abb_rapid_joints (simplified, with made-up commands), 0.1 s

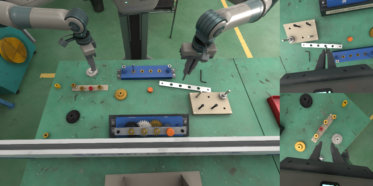R joints 91 61 -93 138 -95 94 -34, 431 -309 140, 4 -11 -99, -94 -35 0, 37. L joints 88 37 -82 107 -90 97 -120, 587 169 178, 1 1 -100, -16 -99 -1, 9. Torso joints 739. Base. Camera 933 -126 736, -44 7 -90, 18 98 -1
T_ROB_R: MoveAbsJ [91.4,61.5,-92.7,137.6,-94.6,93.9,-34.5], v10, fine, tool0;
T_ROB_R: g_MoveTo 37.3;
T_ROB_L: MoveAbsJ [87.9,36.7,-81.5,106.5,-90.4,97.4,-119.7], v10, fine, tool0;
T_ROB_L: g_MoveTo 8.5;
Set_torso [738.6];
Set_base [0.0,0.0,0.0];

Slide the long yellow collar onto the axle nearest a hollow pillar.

T_ROB_R: MoveAbsJ [89.6,72.0,-92.6,134.0,-96.3,91.0,-48.4], v500, fine, tool0;
T_ROB_L: MoveAbsJ [86.8,32.3,-82.2,111.7,-90.8,96.7,-110.2], v300, fine, tool0;
T_ROB_L: g_MoveTo 0.0;
Set_base [0.0,0.1,0.0];
